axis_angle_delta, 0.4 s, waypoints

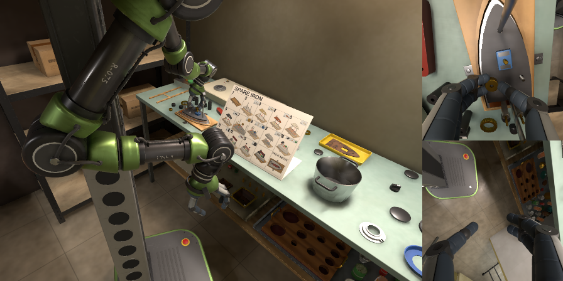R 162 -216 152, 31 1 -95, 95 4 31, 49, tips 0 -34 146, 12 32 147, -12 32 147. L 333 574 56, 1 0 -100, -99 -17 -1, 13, tips 0 16 144, 12 -13 146, -12 -14 146. Base. Camera -28 -694 775, 28 76 -59, 95 -31 4

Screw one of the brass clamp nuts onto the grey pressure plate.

right position: -0.1 0.0 0.0; rotation: 0.99 0.14 0.01 0.2; gripper: 5.0; thumb: 0.0 0.0 0.0; index: 0.0 0.0 0.0; middle: 0.0 0.0 0.0
left position: 0.0 -0.1 0.1; rotation: -0.68 0.17 -0.71 0.2; gripper: 1.7; thumb: 0.0 0.2 0.0; index: 0.0 -0.3 0.0; middle: 0.0 -0.3 0.0
base: 0.1 0.0 0.0
